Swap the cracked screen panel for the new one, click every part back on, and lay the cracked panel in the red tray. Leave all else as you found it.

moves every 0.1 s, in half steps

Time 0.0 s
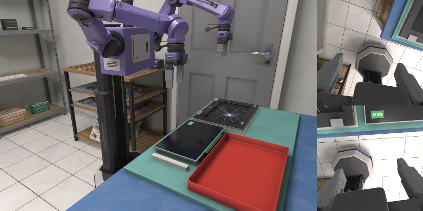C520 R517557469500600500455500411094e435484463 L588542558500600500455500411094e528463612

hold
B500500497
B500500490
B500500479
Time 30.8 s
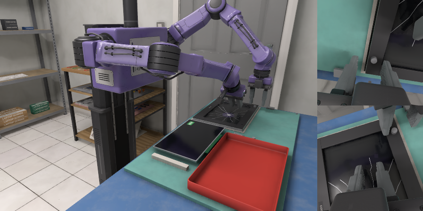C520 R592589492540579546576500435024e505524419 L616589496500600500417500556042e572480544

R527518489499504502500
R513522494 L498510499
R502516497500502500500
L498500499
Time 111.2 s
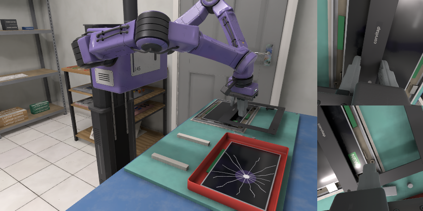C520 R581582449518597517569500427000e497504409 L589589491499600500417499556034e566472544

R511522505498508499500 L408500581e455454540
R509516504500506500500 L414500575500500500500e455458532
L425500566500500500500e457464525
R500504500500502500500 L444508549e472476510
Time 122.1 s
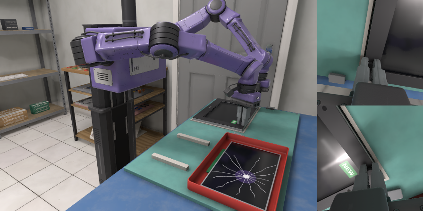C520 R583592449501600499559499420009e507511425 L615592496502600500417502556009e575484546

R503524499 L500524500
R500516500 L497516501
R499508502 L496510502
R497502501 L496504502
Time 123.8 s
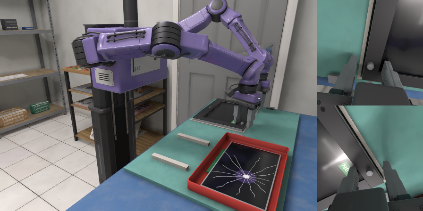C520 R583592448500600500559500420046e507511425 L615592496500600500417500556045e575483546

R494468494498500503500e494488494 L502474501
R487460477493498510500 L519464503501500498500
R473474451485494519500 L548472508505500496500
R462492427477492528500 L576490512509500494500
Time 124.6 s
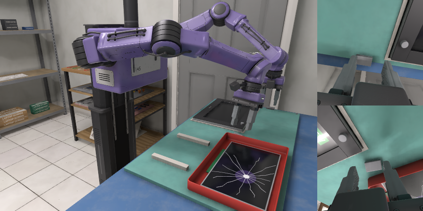C520 R574588431479596482565500424046e507510425 L632589499504600508417499556046e577489542

R486500481492498509500 L521500504502500497500
hold
hold
hold
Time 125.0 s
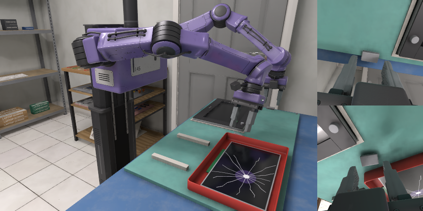C520 R572588429475594478566500425046e507510426 L635589499506599509417500556046e578490541

hold
hold
hold
L498500499
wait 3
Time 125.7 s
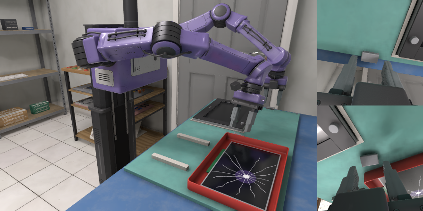C520 R572588429475594478566500425046e507511426 L635589499506599509417500556046e578490541

R500516500 L500514500
R501530498 L502530501
R501536498 L502536501
R501528498e504524498 L502530501
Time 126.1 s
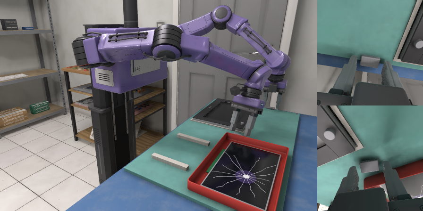C520 R573593429475594478566500425046e508513427 L635593499506599509417500556046e579492540

R500516500 L500516500
hold
L498500499
hold
hold
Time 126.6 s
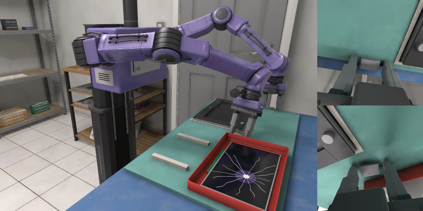C520 R572594429475594478566500425046e508515426 L635595499506599509417500556046e579493540

R500500500500502500460 L500500500500502500460
R500500500500502500460 L500500500500502500460
R500500500500500500463 L500500500500500500460
L500500500500500500490
L500500500500500500490
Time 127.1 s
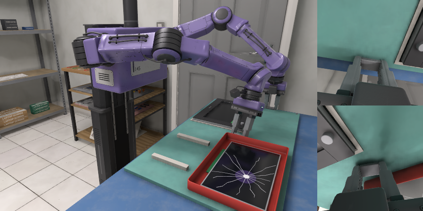C520 R573594429475594478566500424032e508515426 L635595499506599509417500556032e579493540

Re498512492 L500500500500500500490
Re496520485
Re493526481
R498500499e493526481 L500498500
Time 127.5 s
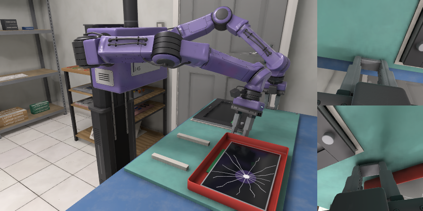C520 R573594429475594478566500425032e508518425 L635595499506599509417500556032e579493540

R500484500e496514485 L500484500e499494509
R499464502500502500500 L499464502e496484514
R492456512499508497500 L491454503500494500500
R482462527500518493500 L477456509500484500500
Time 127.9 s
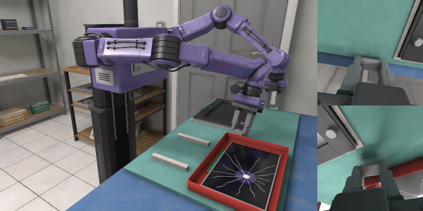C520 R573589430475595479565500424032e507518422 L635590500506599509417500556032e578491542

R475476538501530488500 L462470513500474500500
R470488549502538487500 L450484517500464500500
R466498554502542487500 L442496519500458500500
R464500558503542485500e482468476 L440500522502456501500
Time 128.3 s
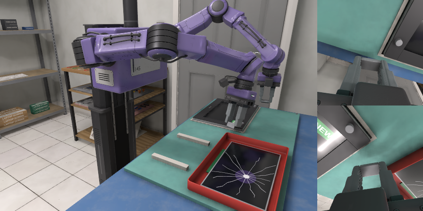C520 R568586437479596483547495412032e504511418 L627587502505599509408501538032e574483544

R464502558503542485500e480474475 L439500524502456501500
R464500558503542485500 L440498522502456501500
R464500558503542485500 L439498520499456502500
R465500556503542485500 L439500520499456502500
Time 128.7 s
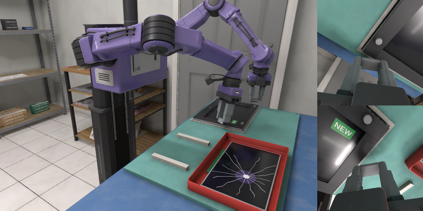C520 R561587448485598489523493403032e501505414 L617586506502599510401500512032e570477544

R465500556503542485500 L440500522500458500500
R467500557501542484500e490468501 L440500522500458500500
R467500557501544484500e491468503 L438500521500456500500
R465500556501544484500e492466509 L438500521501456503500
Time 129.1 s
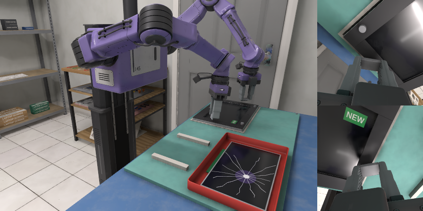C520 R555587458492599493496492400032e499499414 L606587510499599510401501486032e564470543

R467500557503542485500e492466512 L438500521501456503500
R467500557503542485500e494462520 L441498521500458500500
R467500557503542485500e497462527 L440500522500456500500
R466500554501542484500e498460532 L438500521500456500500
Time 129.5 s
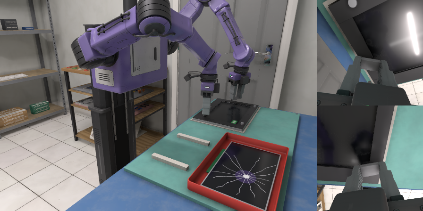C520 R550587468500600495470495405032e498492418 L595587514496599509408500460032e558465542

R467498553500540486500e498462535 L438500521500456500500
R470500549502538487500 L439498520500458500500
R477506538502530489500 L441500521501458503500
R485512523503520492500 L441500521501456503500
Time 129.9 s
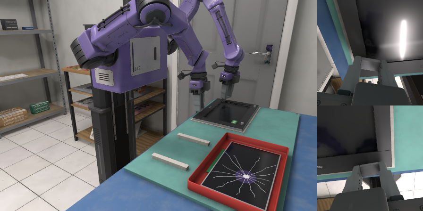C520 R544587476507600494448499415032e497486424 L584587517494599508422500437032e552461541

R492512512501510496500 L442500519499458502500
L446500517500460500500
R500502500500502500500 L458504513500470500500
L473510508500478500500
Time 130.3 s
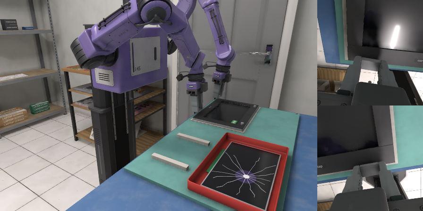C520 R543589478509599494444500417032e498485426 L575587520492599506440500420032e547458540

L486510503
L494506501
hold
hold
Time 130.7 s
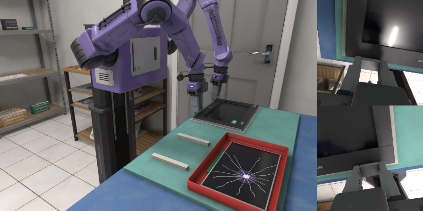C520 R544589478509599494444500417032e498485426 L573588521492599506444500417032e547458540

R501502498 L500504500
R504508498 L503510499
R505512496 L506514499
R505512496 L507514497
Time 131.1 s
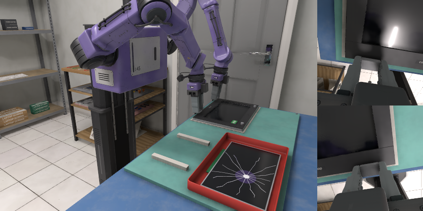C520 R544590477509599494444500417032e498486426 L573589521492599506444500417032e548459539

R504512498 L505512496
R503510499 L502510497
R501508498
hold
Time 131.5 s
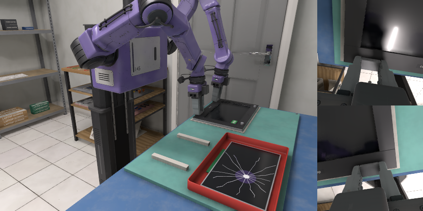C520 R545591477509599494444500417032e499487426 L574591520492599506444500417032e550460538

hold
R501514498 L502514501
R502522501 L503524499
R502526501 L503526499
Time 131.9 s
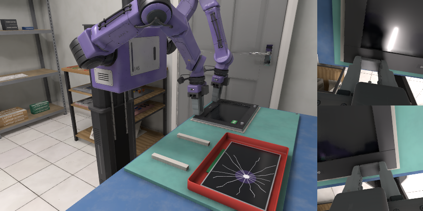C520 R545592477509599494444500417032e499487426 L574591520492600506444500417032e551460537

R502526501 L503526499
L500526500
R499524502 L499524502
R498516503e502510497 L497516501
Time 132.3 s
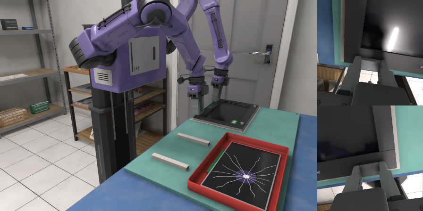C520 R545592477510599494444500417032e499487427 L574591520492600506444500417032e551461537

R496508502e499506494 L494508501
R495502504e499502494 L494502501
R495498504 L494498501
R496496502 L496496502
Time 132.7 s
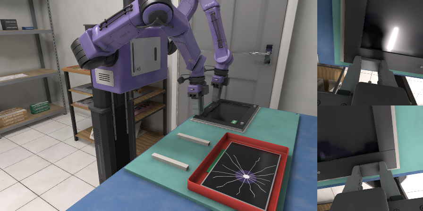C520 R545592477509599494444500417032e499487426 L574591520492600506444500417032e550460538

L497496501
R499500502 L499500502
R499502502 L500504500
R499504502
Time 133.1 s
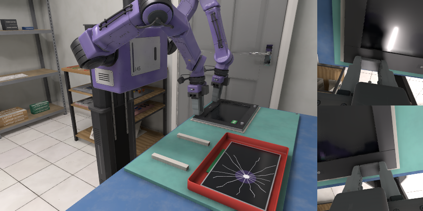C520 R545592477509599494444500417032e499487426 L574591520492599506444500417032e550460538

hold
hold
R499502502500500500527 L500504500500500500527
hold
hold
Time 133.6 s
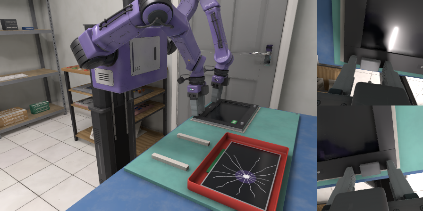C520 R544592477509599494444500417059e499487426 L574592520492599506444500417060e550460537

L500500500
R500488500 L500488500
R500468500 L499466502
R495442497e475474483 L502440508e457472543
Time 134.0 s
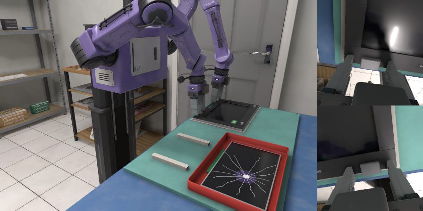C520 R545590477509599494444500417059e498486426 L574590520492599506444500417059e549459538

R485422490e463464473 L505420518
R478414483 L507416526
R474422481 L506424530502498501500e420468498
R477432480 L506432530e398476418
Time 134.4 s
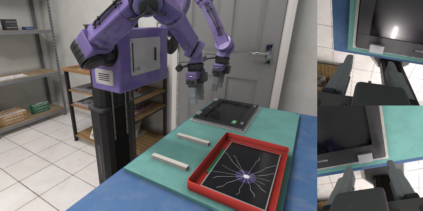C520 R541576475509599494444500417059e491479421 L575576524492600506444500417059e537453547

R479440481 L510438525e393492372
R480446480 L510444518e408506382
R484454485 L508454513e435514416
R490472493 L505474511e466510454
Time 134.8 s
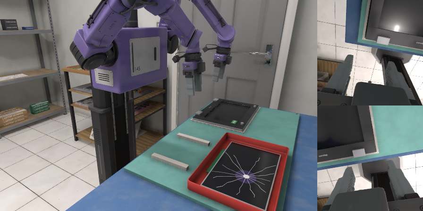C520 R538566471509599494444500417059e484474418 L576565528492599506444501417059e521453528

L503490507e487506480
Le499502494
hold
hold
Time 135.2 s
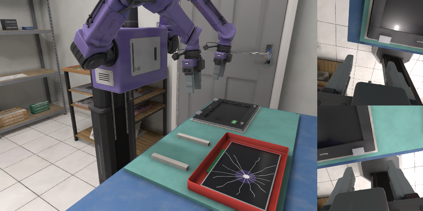C520 R538564471509599494444500417059e483474417 L577564529491599506444500417059e519453525

hold
hold
hold
hold
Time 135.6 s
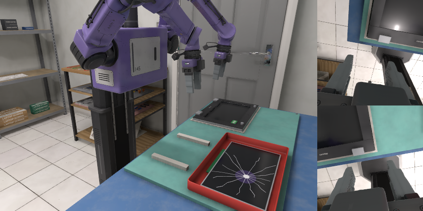C520 R537564471509599494444500417059e483474417 L577564529491599506444500417059e519453525

hold
hold
hold
hold
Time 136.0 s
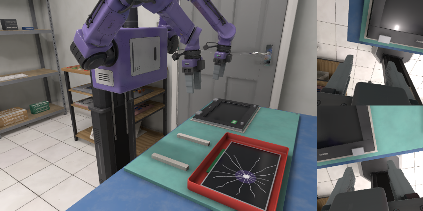C520 R537564471509599494444500417059e483474417 L577564529491599506444500417059e519453525

hold
hold
hold
hold
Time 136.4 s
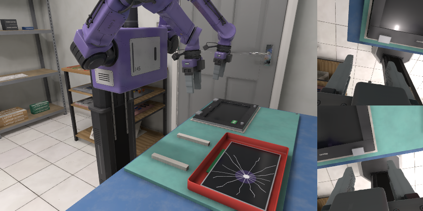C520 R537564471509599494444500417059e483474417 L577564529491599506444500417059e519453525

done
